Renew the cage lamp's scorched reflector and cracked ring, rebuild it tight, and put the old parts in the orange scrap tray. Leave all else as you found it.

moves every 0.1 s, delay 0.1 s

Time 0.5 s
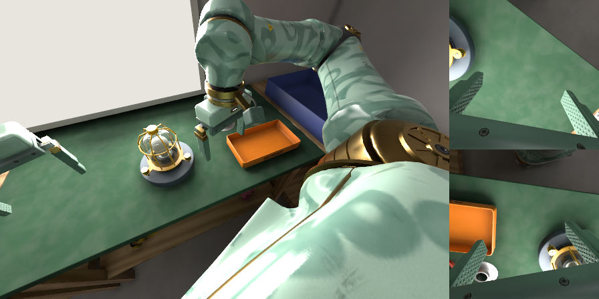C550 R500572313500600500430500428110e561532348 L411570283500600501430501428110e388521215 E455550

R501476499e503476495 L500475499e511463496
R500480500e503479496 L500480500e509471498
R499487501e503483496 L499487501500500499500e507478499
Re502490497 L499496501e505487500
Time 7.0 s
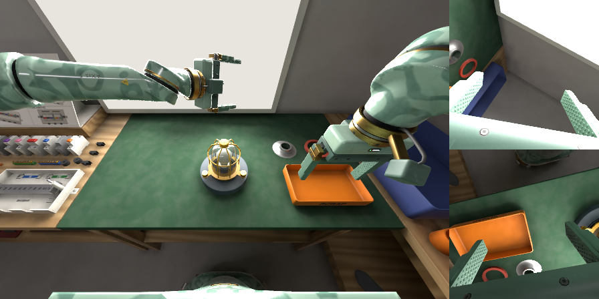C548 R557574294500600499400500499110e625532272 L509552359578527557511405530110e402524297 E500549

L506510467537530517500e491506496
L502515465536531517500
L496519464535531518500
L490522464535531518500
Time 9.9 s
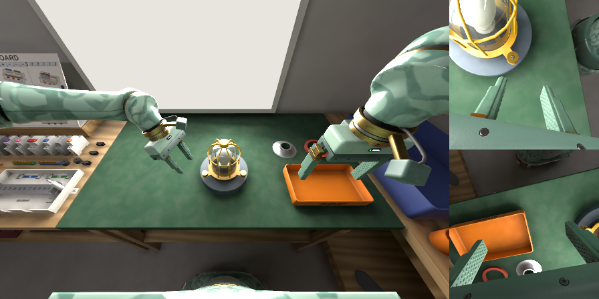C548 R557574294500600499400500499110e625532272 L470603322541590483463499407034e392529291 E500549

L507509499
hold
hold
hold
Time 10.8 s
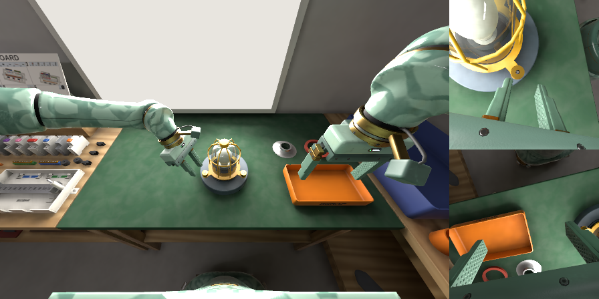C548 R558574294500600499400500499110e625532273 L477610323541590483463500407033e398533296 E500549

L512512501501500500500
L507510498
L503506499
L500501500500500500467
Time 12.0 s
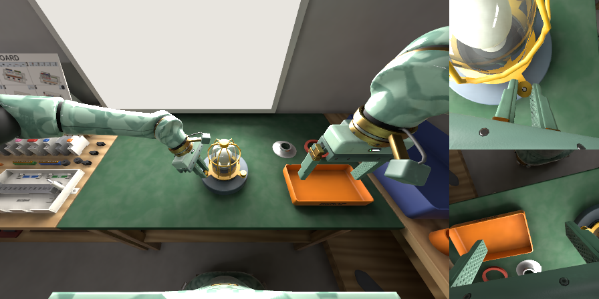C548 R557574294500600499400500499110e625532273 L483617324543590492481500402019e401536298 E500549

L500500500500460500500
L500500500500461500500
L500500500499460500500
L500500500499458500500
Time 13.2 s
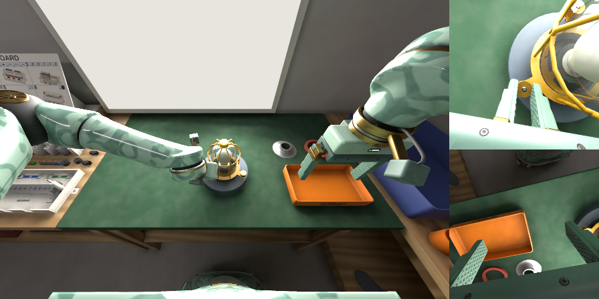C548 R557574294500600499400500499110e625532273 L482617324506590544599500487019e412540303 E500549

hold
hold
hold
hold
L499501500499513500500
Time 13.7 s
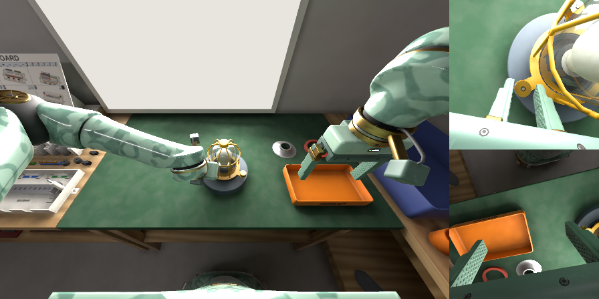C548 R557574294500600499400500499110e625532273 L482616324506590544599500487029e412540303 E500549

L499501500499528500500
L499500500500537499500
L499500499500541499500e476489488
L500500499500543500500
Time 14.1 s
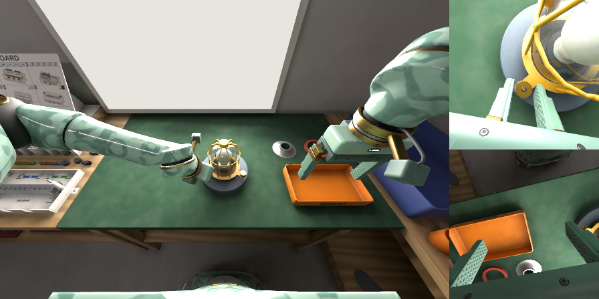C548 R558574294500600499400500499110e625532273 L482617324524590537584500446029e402538298 E500549

L501499499500543500500
L501499499499541499500
L500499499500540499500
L500499499500539499500
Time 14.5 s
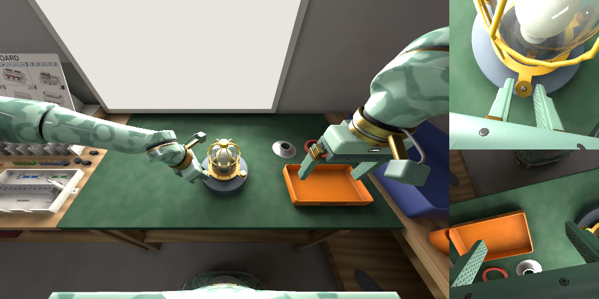C548 R557574294500600499400500499110e625532273 L482617324539590518542500409029e399533296 E500549

L501499499500538500500
L501499498500537500500
L501499498500535500500
L501499498500521500471
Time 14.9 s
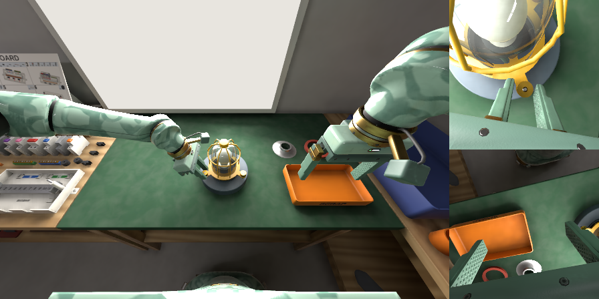C548 R557574294500600499400500499110e625532273 L482617324543590494486500401029e401534297 E500549

L500500499500495500500
L499500500500474500500
L499500500500464500500
L500500500500461500500e490500494
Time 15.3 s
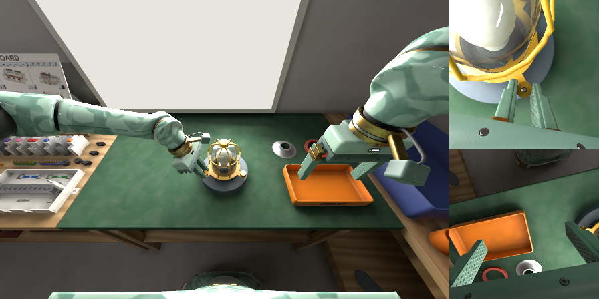C548 R557574294500600500400500499110e625532273 L482617324543590494487500401019e401534298 E500549

L499500500500459500500e489513494
L499500500500459500500
L499500500500457500500
L499500500500456500500
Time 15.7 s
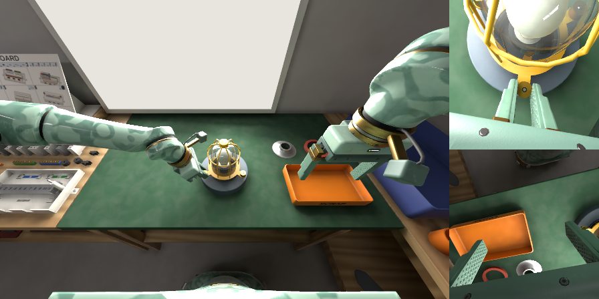C548 R557574294500600499400500499110e625532273 L482617324538590520546501411019e398537296 E500549

L499500500500456499500e518508510
L499500500500457499500
L499500499500462500500
L500500499500473499500
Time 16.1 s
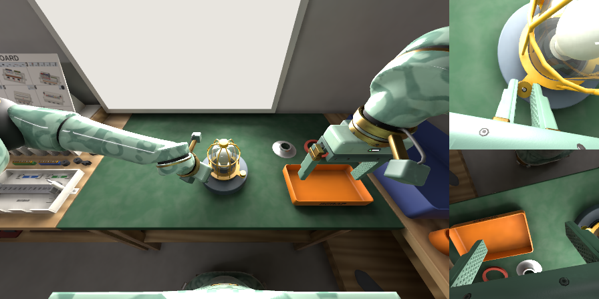C548 R557574294500600499400500499110e625532273 L482616324518590540591500459019e405540300 E500549

L500500499500497499500
L500500499500521500510
L500501499500535500500e478493490
L501500499500542499500
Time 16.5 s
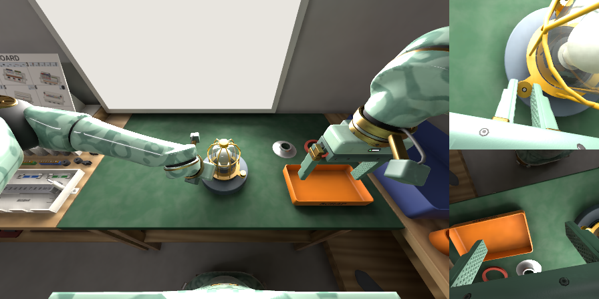C548 R557574294500600499400500499110e625532273 L482617324515590541594500466029e406541300 E500549

L501499499500544499500
L501498499500544499500
L500498499500541499500e497483497
L501499499500541500500
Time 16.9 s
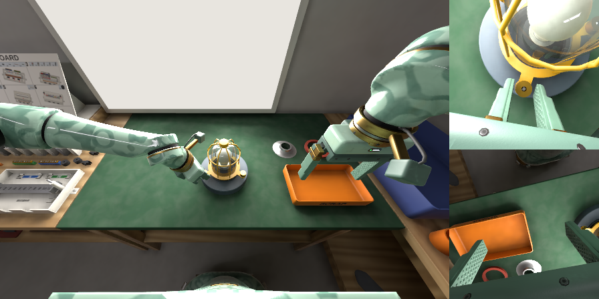C548 R558574294500600499400500499110e625532273 L482617324537590524554500416029e398537296 E500549

L501499499500540500500
L500500499500540500500
L500500498500538499500
L501499498499534499471
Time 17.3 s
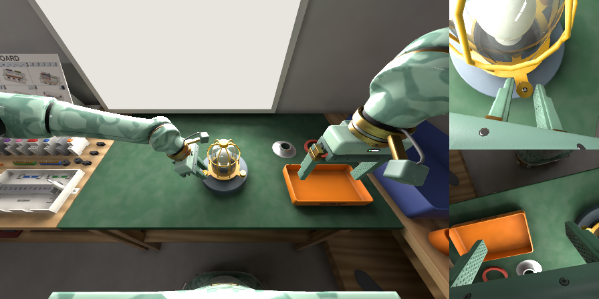C548 R557574294500600499400500499110e625532273 L482617324543590499496500400029e400534297 E500549

L501499498500514500500
L501499499500487500500
L500499500500470500500
L500499500500463500500e490492494
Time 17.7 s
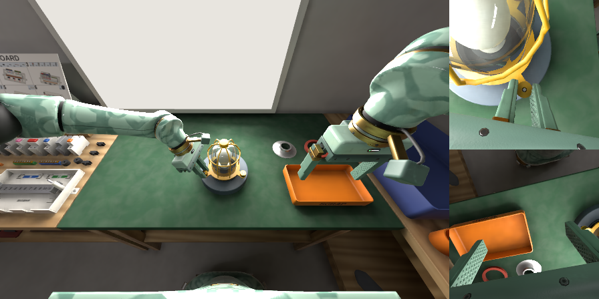C548 R558574294500600499400500499110e625532273 L483617324543590493485500401019e401535297 E500549

L500499500500462500500
L500500499500461500500
L500500499500462501500
L500500499500460500500
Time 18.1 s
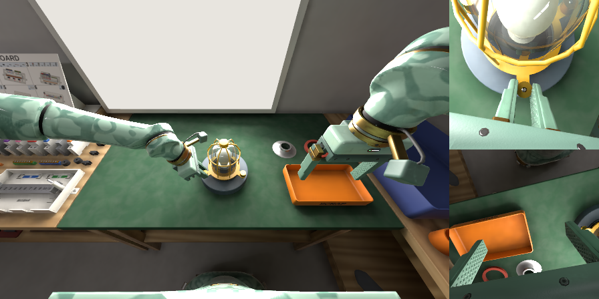C548 R557574294500600499400500499110e625532273 L482617324541590516536500407019e399533296 E500549

L500500499500457500500
L500500499500457500500
L500500499500459500500
L500500499500463500500
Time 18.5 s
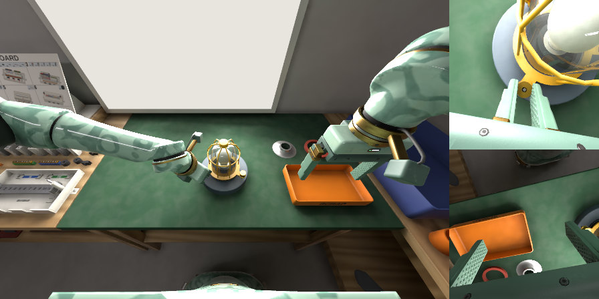C548 R557574294500600499400500499110e625532272 L482617324523590537585501447019e403538299 E500549

L500500499500475499500
L500500499500500499500e500498500
L501500499499523500510
L501500498499537500500
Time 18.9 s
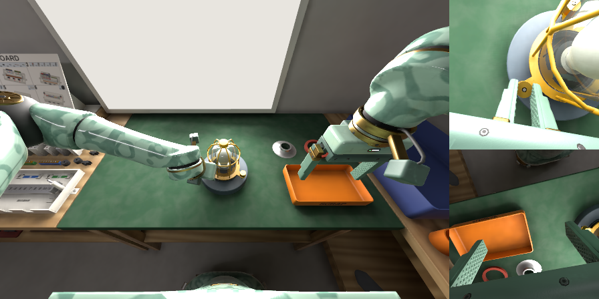C548 R557574294500600499400500499110e625532273 L482617324511590543597500476019e409540301 E500549

L500500498500543500500
L500499499500544499500e482487490
L500499499500543499500
L501499500500541499500
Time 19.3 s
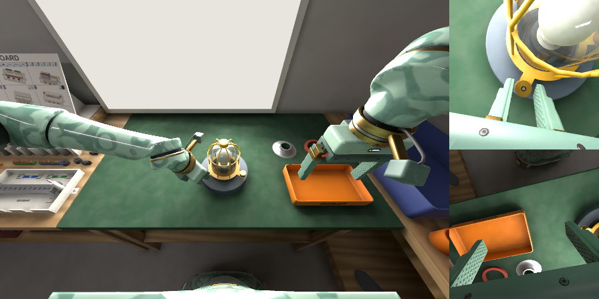C548 R558574294500600499400500499110e625532273 L482617324533590528566500424029e400536297 E500549

L500499500500538500500
L500499499500538500500
L501499498500538500500
L501499498500537500500
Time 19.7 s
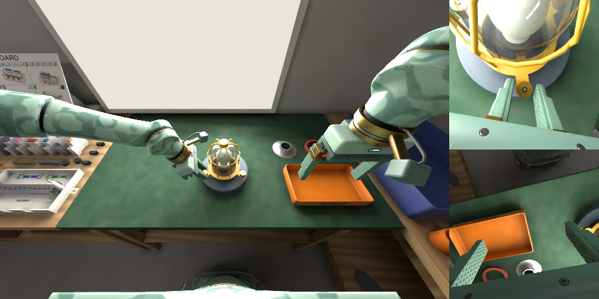C548 R557574294500600500400500499110e625532273 L482616324544590502504500400029e401533297 E500549

L500499498500534500500
L500500498499524499500
L501500499500511499500
hold
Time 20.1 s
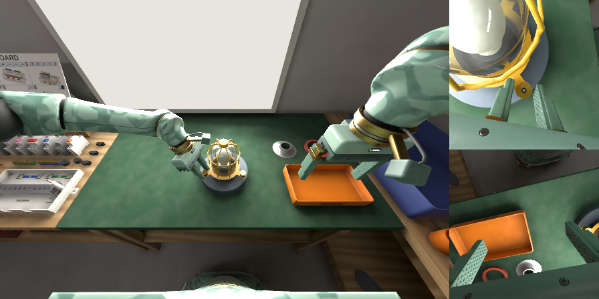C548 R557574294500600499400500499110e625532272 L482616323541590483463500407029e404536299 E500549

hold
L499499500500486501471
L498499501500473501500
L498499500500465500500
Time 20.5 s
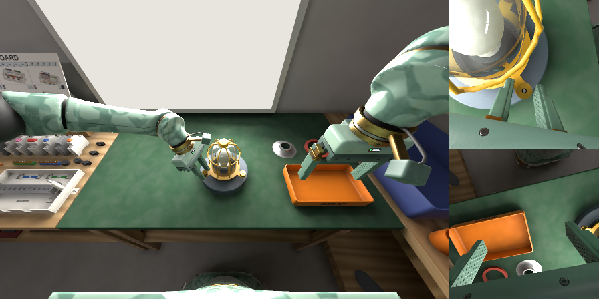C548 R557574294500600499400500499110e625532272 L482616323542590489476500403019e401534298 E500549

L498499500500462500500e491494494
L499499500500461500500e488507493
L498499500500459500500
L498499499500457500500
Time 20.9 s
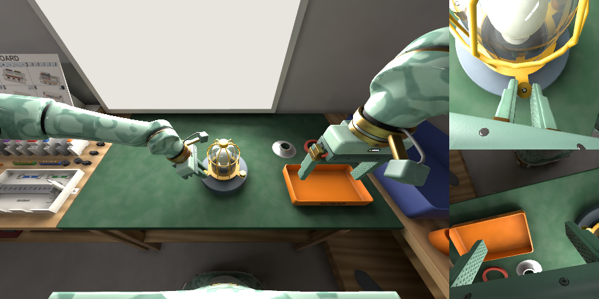C548 R557574294500600499400500499110e625532273 L482617324542590511525500403019e398535296 E500549

L498499499500457500500
L499499499500456500500e515509509
L499499499500456500500
L499499499500460500500
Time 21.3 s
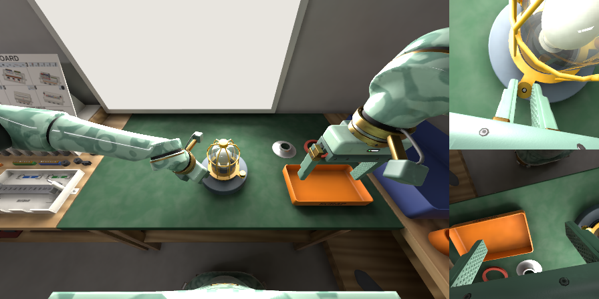C548 R557574294500600499400500499110e625532272 L482617324526590535579500439019e401539297 E500549

L499499499500466500500e525503511
L500499498500487500500
L500499498499513500510
L500499498499531500500
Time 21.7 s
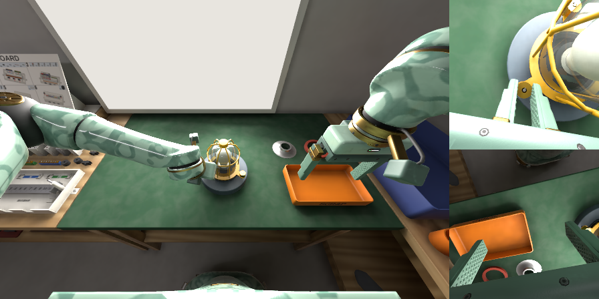C548 R557574294500600499400500499110e625532272 L481617325509590543598500479019e409541301 E500549

L500499498500540500500
L500499499500544500500e479488489
L500500499500545500500
L501499499499543500500
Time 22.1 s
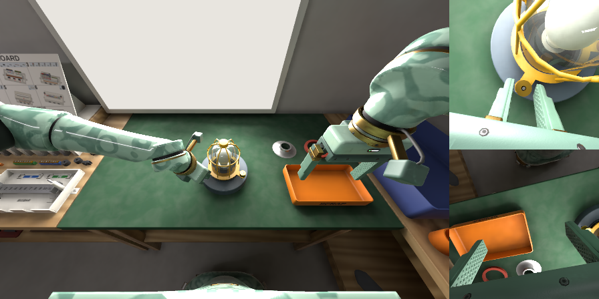C548 R558574294500600499400500499110e625532273 L482617324530590532572500431029e400538297 E500549

L500499500499541499500
L500499500500540499500
L500499499500540500500
L501499498500539500500
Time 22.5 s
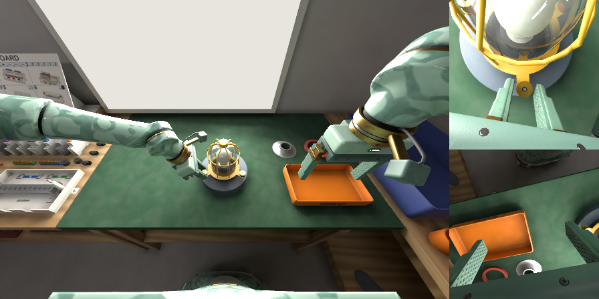C548 R557574294500600500400500499110e625532273 L482616324543590508517500402029e399533296 E500549

L501499498500536499500
L501499498500523499471
L500500499500497500500
L500500500500476501500
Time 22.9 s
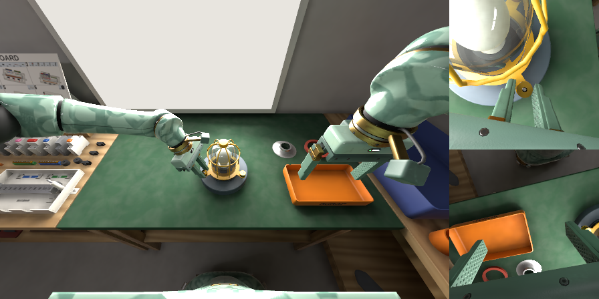C548 R557574294500600499400500499110e625532272 L482616323542590487469500405019e402536298 E500549

L500500500500467500500
L500500500500463500500
L500500500500462500500e498495498
L499501499500462500500
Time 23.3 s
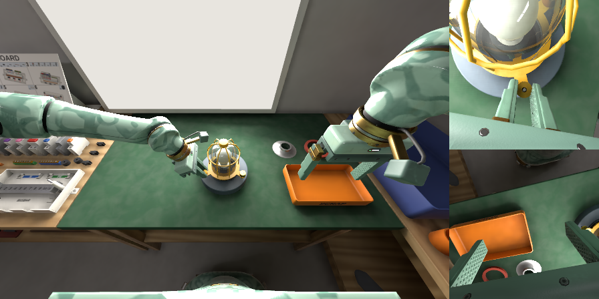C548 R557574294500600499400500499110e625532273 L482616324543590507514500401019e399533297 E500549

L499501499500460500500
L499501499499458500500
L500501499499457500500
L500500499499457500500
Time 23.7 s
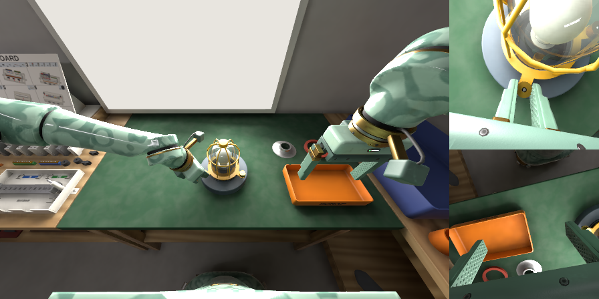C548 R557574294500600499400500499110e625532273 L482616324532590531569501427019e400536297 E500549

L500500499500460500500e526506513
L500500499500466500500
L500500499499488500500
L501500498499513500510
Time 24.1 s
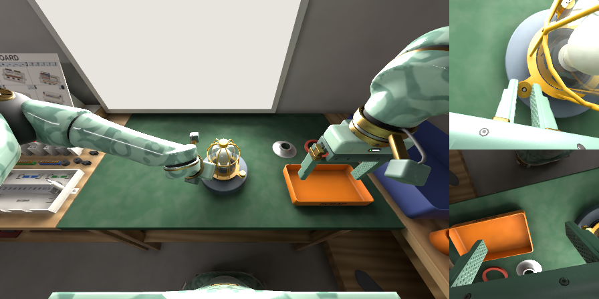C548 R557574294500600499400500499110e625532272 L481616324508590543598501481019e409539302 E500549

L501501498499531500500
L500500499500540500500e475492488
L500499500500544499500
L500499499499544499500
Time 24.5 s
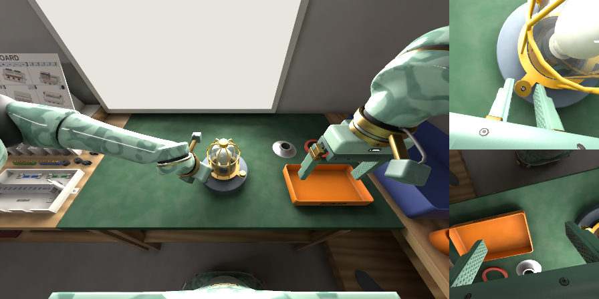C548 R557574294500600499400500499110e625532272 L482616324524590536582501443029e403537298 E500549

L500499499499542500500
L500499500500539500500
L501499500500538499500
L500499499500539499500
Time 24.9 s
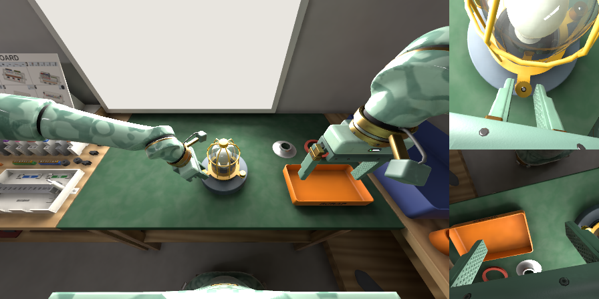C548 R557574294500600499400500499110e625532272 L482616324541590514533500406029e399532296 E500549

L500499498500538500500
L501499498500536500500
L501499498500527500471
L500500499500503500500
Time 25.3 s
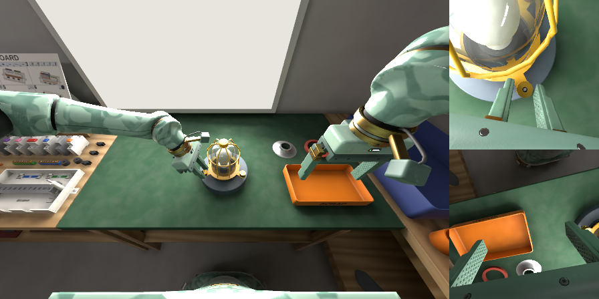C548 R557574294500600499400500499110e625532272 L482616324542590488472500404029e403535298 E500549

L500500499500479500500e494492496
L500500500500466500500
L500500499500462500500e490495494
L500501499500460500500e488510494
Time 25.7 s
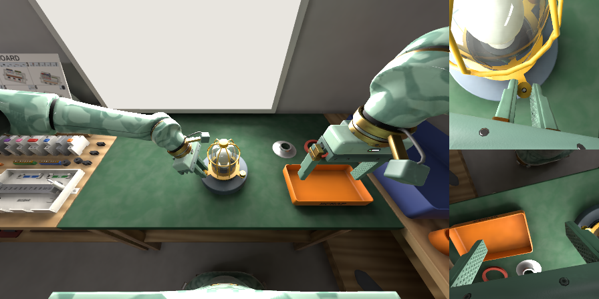C548 R557574294500600500400500499110e625532273 L482616324543590499497500400019e401532297 E500549

L499501499500458500500
L499501499500458499500
L500501499500457500500
L500501499500456500500e517509510
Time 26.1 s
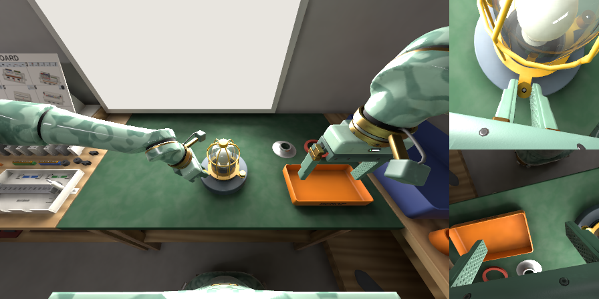C548 R557574294500600499400500499110e625532273 L482616324536590525556501417019e398536296 E500549

L500501499500456499500
L500501499500460499500
L500501498500467499500e523505510
L500501498500490499500
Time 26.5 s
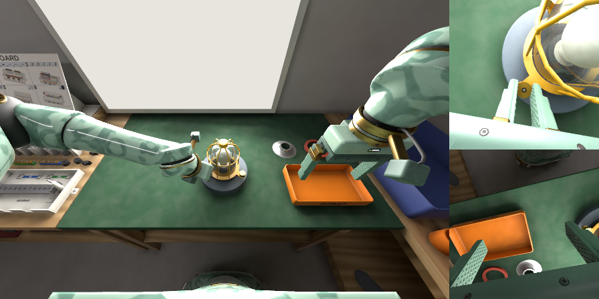C548 R557574294500600499400500499110e625532273 L481616325513590542595501468019e407540300 E500549

L501501498499515500510
L501501498499532500500
L501501498499541500500
L500499499500544499500e478488488
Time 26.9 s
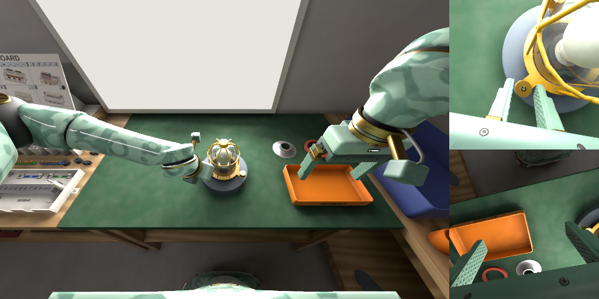C548 R557574294500600499400500499110e625532273 L482617324518590539590500457029e405540300 E500549

L500499499500544499500
L500499499500543500500
L500499500500541499500
L501498499499539499500
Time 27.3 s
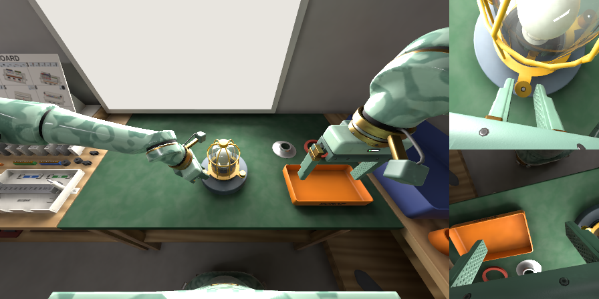C548 R557574294500600500400500499110e625532273 L482617324539590519544501410029e399534296 E500549

L500499499500539500500
L500499498500538500500
L501500498499535500500
L501499498500527500500
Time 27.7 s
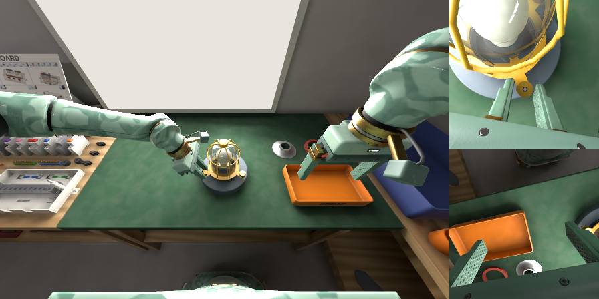C548 R557574294500600499400500499110e625532273 L482616324543590495487500401029e401534297 E500549

L501499498500514499500
L500500499500504500500
hold
hold
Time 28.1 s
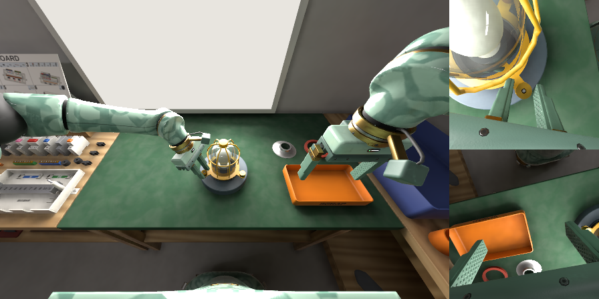C548 R557574294500600499400500499110e625532273 L482616324541590484463500407029e404536299 E500549

L499499500500487500471
L498500500500473500500
L498500501501466500500
L498500500501464500500
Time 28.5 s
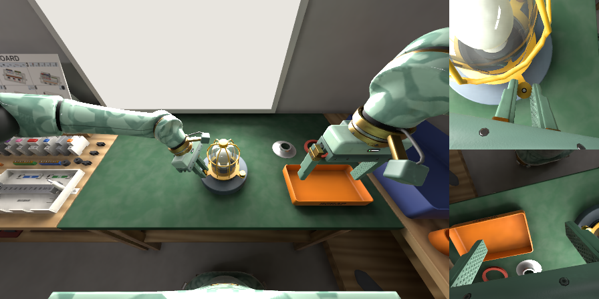C548 R557574294500600499400500499110e625532273 L482616324543590492482500402019e401535298 E500549

L498500500500462500500e494494496
L498500500500462500500
L498500499499460500500
L498500499499458500500
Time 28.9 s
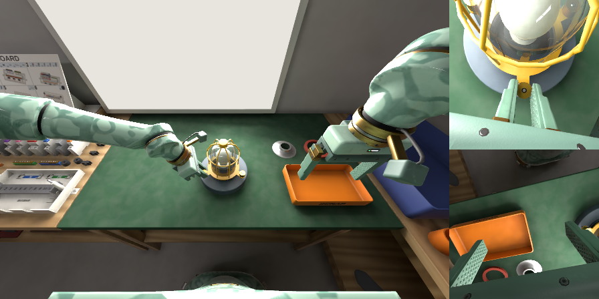C548 R557574294500600499400500499110e625532273 L482616324540590517538501407019e399533296 E500549

L498500499500457500500
L498500499500456500500
L499500499500458500500e525507513
L499500498500464500500
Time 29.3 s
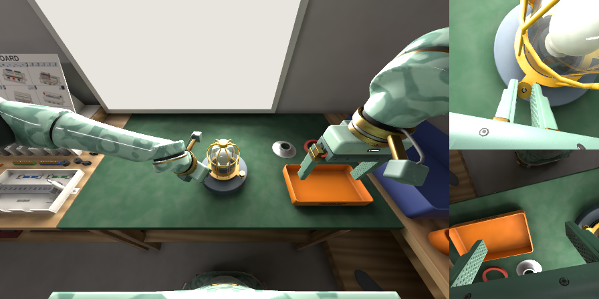C548 R557574294500600499400500499110e625532272 L481616325519590540590501456019e406539300 E500549

L500500498500480500500
L500500498500506500500
L500500498499526500510
L500500498499538500500e476493488
